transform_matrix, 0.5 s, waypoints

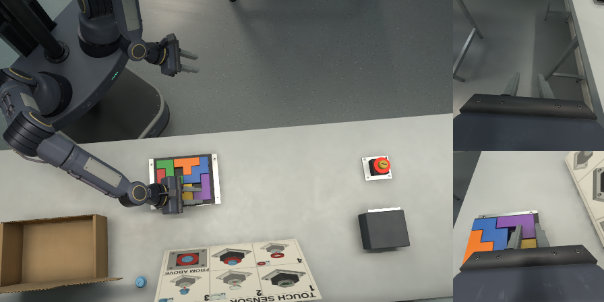R 705 -118 42, 58 51 -63, 65 -76 0, 26. L 433 228 80, 57 51 -65, 67 -74 0, 37. Base. Camera 877 -195 1309, -14 19 -97, 81 59 0
right matrix: 0.481 0.655 0.583 0.705 0.414 -0.756 0.507 -0.118 0.773 -0.002 -0.635 0.042; gripper: 0.026
left matrix: 0.480 0.671 0.565 0.433 0.434 -0.742 0.512 0.228 0.762 -0.001 -0.647 0.080; gripper: 0.037
base: 0.000 0.000 0.000

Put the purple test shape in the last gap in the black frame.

right matrix: 0.480 0.655 0.584 0.698 0.413 -0.756 0.508 -0.124 0.774 -0.003 -0.634 0.060; gripper: 0.037
